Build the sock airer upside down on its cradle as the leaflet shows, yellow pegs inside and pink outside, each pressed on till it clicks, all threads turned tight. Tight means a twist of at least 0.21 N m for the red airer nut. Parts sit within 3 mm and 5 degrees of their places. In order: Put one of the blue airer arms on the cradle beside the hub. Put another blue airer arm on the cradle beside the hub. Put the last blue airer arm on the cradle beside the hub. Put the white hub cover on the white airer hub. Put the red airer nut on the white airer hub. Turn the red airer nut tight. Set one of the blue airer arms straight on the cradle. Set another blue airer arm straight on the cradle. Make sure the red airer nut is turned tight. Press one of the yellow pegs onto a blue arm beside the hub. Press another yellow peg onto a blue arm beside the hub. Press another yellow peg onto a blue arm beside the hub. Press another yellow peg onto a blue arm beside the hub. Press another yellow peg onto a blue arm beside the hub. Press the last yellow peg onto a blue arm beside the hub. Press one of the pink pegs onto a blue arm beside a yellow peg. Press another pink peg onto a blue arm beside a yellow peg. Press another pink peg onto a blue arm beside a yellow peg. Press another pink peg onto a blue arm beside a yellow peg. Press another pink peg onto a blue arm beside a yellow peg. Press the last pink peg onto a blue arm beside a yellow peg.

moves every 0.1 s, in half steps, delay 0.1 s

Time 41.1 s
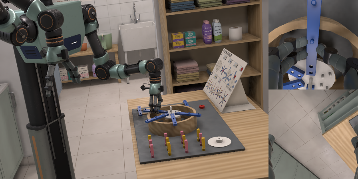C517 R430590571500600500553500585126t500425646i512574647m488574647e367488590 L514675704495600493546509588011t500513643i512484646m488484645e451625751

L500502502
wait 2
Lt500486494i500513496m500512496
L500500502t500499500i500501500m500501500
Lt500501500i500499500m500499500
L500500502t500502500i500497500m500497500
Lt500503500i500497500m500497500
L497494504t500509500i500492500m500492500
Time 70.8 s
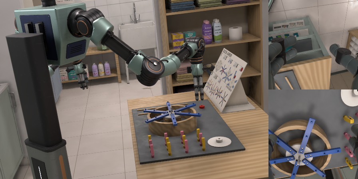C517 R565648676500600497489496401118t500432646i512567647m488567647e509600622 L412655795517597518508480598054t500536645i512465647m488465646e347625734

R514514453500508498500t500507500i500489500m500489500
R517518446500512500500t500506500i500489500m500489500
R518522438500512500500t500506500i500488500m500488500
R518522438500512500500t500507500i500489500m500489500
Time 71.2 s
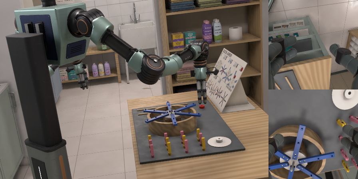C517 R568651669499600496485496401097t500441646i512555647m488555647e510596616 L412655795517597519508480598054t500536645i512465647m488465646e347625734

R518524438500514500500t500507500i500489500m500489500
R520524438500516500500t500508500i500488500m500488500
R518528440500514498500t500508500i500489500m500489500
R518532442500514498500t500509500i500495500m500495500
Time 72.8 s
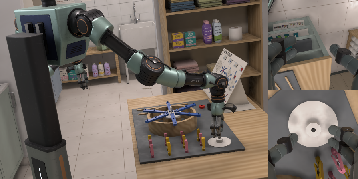C517 R579683636497600497455496411049t500466646i512533647m488533647e509598616 L412655795516597519508480598054t500536645i512465647m488465646e347625734

hold
hold
hold
R498508502498502498500t500509500i500491500m500491500
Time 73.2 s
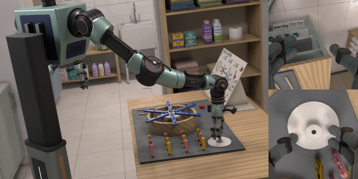C517 R579685636498600497455496411049t500466646i512533647m488533647e509598617 L412655795516597519508480598054t500536645i512465647m488465646e347625734

R500518502t500512500i500488500m500488500
R500524502t500513500i500488500m500488500
R500520500500500500500t500506500i500495500m500495500
R496512501t500510497i500493498m500493498
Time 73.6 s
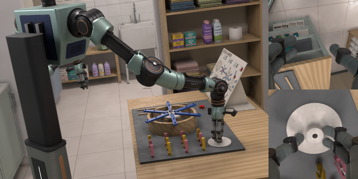C517 R579689637498600496454496411027t500478646i512522647m488522647e509600620 L412655795516597519508480598054t500536645i512465647m488465646e347625734

R496504499t500520492i500484495m500484495
Rt500529485i500476490m500476490
Rt500530483i500475489m500476489
R498498500t500528485i500476490m500478491
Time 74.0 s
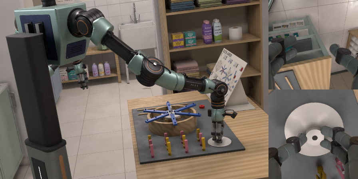C517 R579690637498600497454496411019t500482644i512519646m488518646e509600622 L412655795517597519508480598054t500536645i512465647m488465646e347625734

Rt500522490i500481493m500483494
Rt500519492i500482494m500485495
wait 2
R498474502
R496448503502496500500
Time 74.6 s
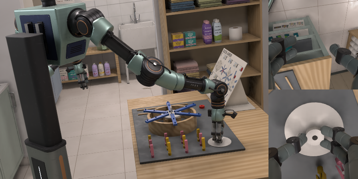C517 R579690637498600496454496411019t500482644i512519646m488518646e509600622 L412655795516597519508480598054t500536645i512465647m488465646e347625734

R484420514500484500500
R470404530500474500500t500521491i500481493m500484494
R450402556500464500500t500519492i500483494m500485495
R433414576502458500500t500522490i500481493m500483494
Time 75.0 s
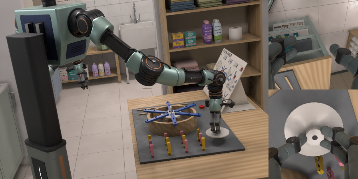C517 R577677640499600496463496407019t500482644i512519646m488518646e508595611 L413655795516597519508480598054t500536645i512465647m488465646e347625734

R421436592502454502500t500524488i500479491m500481492
R416452598502454502500t500525488i500478491m500480492
R414466601502454502500m500481492
R414474601500454500500t500523489i500480492m500482493
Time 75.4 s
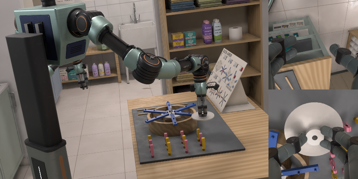C517 R563663657500600496493496400019t500482644i512519646m488517646e506593605 L412655795516597519508480598054t500536645i512465647m488465646e347625734

R414480603500454500500t500520491i500482493m500485494
R414484601500456500500t500517493i500485494m500487495
R414488599500460502500
R421492592500466502500
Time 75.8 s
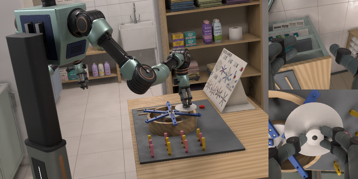C517 R546659678501600497525496403019t500482644i512519646m488518646e498607616 L412655795516597519508480598054t500536645i512465647m488465646e347625734

R438498574500476500500
R454506554500488500500
R474512527
R489514507
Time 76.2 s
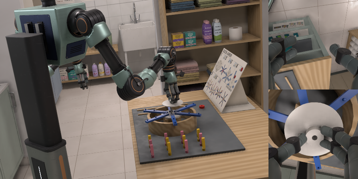C517 R533659694502600496542496409019t500482645i512519646m488518646e486619634 L412655795516597518508480598054t500536645i512465647m488465646e347625734

R498508498
hold
hold
hold
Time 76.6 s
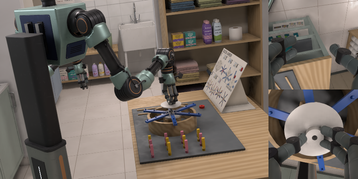C517 R532661696501600496542496409019t500482645i512519646m488518646e484621636 L412655795517597519508480598054t500536645i512465647m488465646e347625734

R496502497
R495506495
R495508493
R497510496
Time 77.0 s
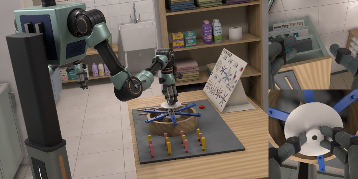C517 R531661695501600496542496409019t500482645i512519646m488518646e484621635 L412655795517597518508480598054t500536645i512465647m488465646e347625734

R498514498
R498520500
R498528500
R498530498
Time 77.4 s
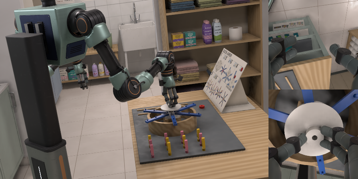C517 R531665695501600496542496409019t500482645i512519646m488518646e483621635 L412655795517597519508480598054t500536645i512465647m488465646e347625734

R498524498500500498500
R498518498
hold
R498502500
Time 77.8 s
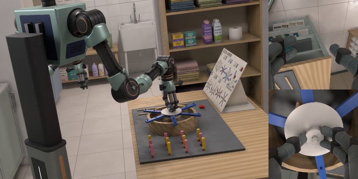C517 R531670695502600496542496409019t500482645i512519646m488518646e481622636 L412655795517597518508480598054t500536645i512465647m488465646e347625734

Rt500520491i500482493m500485494
Rt500519492i500483494m500486495
Rt500516494i500486496m500488496
R498498498t500505498i500495499m500496499
Rt500499500i500501500m500501500
R498498498t500498500i500502500m500502500
Rt500497500i500503500m500503500
R498496498t500496500i500504500m500504500
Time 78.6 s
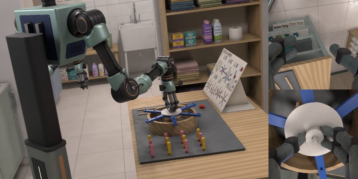C517 R531670695502600496542496409024t500479645i512521646m488520646e481622636 L412655795517597518508480598054t500536645i512465647m488465646e347625734

R500492498t500487500i500512500m500513500
R502472498500498500500i500510500
R513452496500494500500i500508500
R547444482500478502500t500496500m500504500
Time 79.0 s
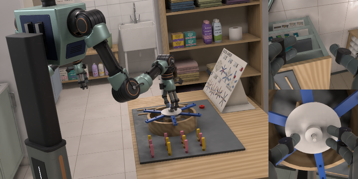C517 R531668695502600496542496409042t500470645i512530647m488529646e481622635 L412655795517597518508480598054t500536645i512465647m488465646e347625734

R581452464500458502500
R607472440502442502500
R607494422501434504500
R600506402501428504500
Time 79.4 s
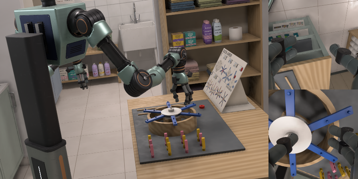C517 R548660686501600497568497427049t500466645i512533647m488532646e495614629 L412655795517597518508480598054t500536645i512465647m488465646e347625734

R589512391502426502500
R572518381504426501500
R561518375504428501500
R548516379502438500500
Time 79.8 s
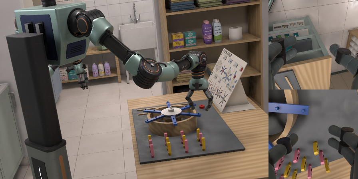C517 R565662667500600499593500464049t500466645i512533647m488532646e506600614 L412655795517597518508480598054t500536645i512465647m488465646e347625734

R541514392502450500500
R531512421500468500500
R522506453500486498500
R511502477
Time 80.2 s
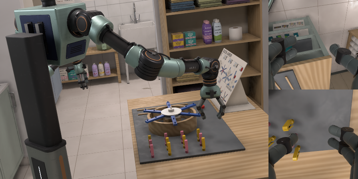C517 R574666644499600500600501500049t500466645i512533647m488532646e508589604 L412655795516597519508480598054t500536645i512465647m488465646e347625734

R501498492
R496496499500500500500
hold
hold
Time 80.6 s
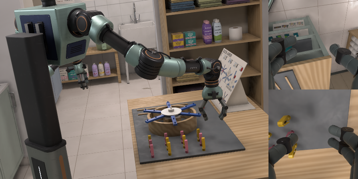C517 R575666642500600500600500501049t500466645i512533647m488532646e509588603 L412655795516597519508480598054t500536645i512465647m488465646e347625734

B501500501
B506503511
B515508528
R497498506 B524513546
B529515555
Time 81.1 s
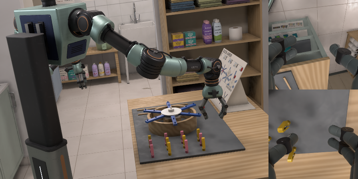C517 R577666650500600501600500504049t500466645i512533647m488532646e512588610 L409654797516597520505479598054t500536645i512465647m488465646e346625735

B529515554
B525513544
B514507525
B508503515
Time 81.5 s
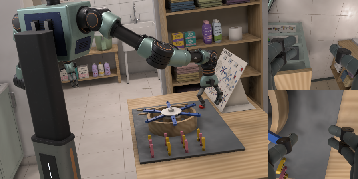C517 R580666691500600499598500519049t500466645i512533647m488532646e522588639 L393656813513597520491481598054t500536645i512465647m488465646e339625739

B510503521
B521506539
B529509552
B533510555
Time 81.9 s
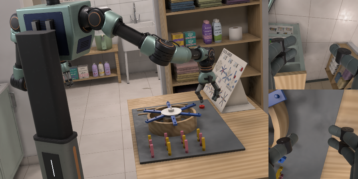C517 R580666705500600501597500526049t500466645i512533647m488532646e526587653 L385653812511597523484479596054t500536645i512465647m488465646e337625740

B530509550
B520505533
B508502515
hold
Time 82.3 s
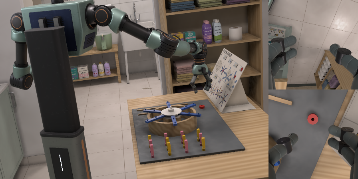C517 R579667747500600499592501538049t500466645i512533647m488532646e532588683 L370656828508597522471481594054t500536645i512465647m488465646e332625743

hold
hold
hold
hold
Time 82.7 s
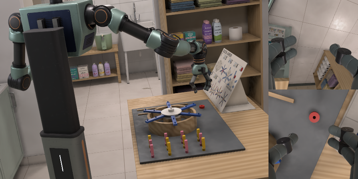C517 R578666743500600501592500539049t500466645i512533647m488532646e532587683 L370654822508597524470479593054t500536645i512465647m488465646e332625742

hold
hold
hold
hold
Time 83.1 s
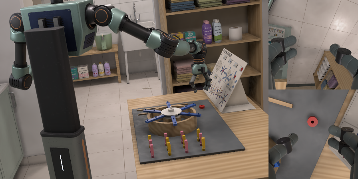C517 R578666746500600500592500539049t500466645i512533647m488532646e532588684 L370655825508597523470480593054t500536645i512465647m488465646e333625743

R499508496500484500500
R498520500500466500500
R496528499500440500500
R499530496500420498500
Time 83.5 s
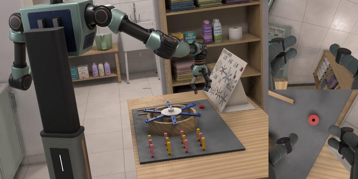C517 R578668745499600500587500549049t500466645i512533647m488532646e531589684 L370655824508597524470480593054t500536645i512465647m488465646e333625743

R497532496500408500500
R497532494500404500500
R497532496500404500500
R498532498500406498500
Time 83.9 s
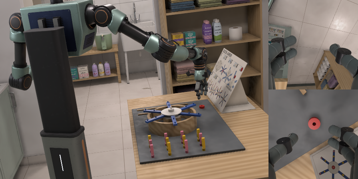C517 R578675744499600500544500590049t500466645i512533647m488532646e528594687 L370655824508597523470480593054t500536645i512465647m488465646e333625743

R498528500500418498500
R498524500500432498500
R498522500500458500500
R498520498500476500500
